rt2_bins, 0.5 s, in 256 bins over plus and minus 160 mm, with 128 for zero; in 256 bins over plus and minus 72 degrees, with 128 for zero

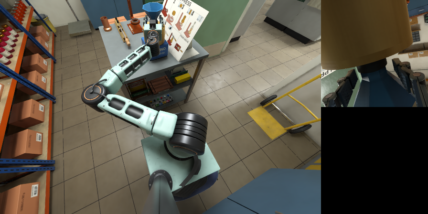R 741 -118 1038, 95 -32 1, 32 95 0, 75. Base. Head -20 62. Camera -20 113 1368, 44 -16 -88, -34 -94 0

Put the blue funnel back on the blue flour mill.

0 73 146 129 128 128 128 5 128 128 128 128 128
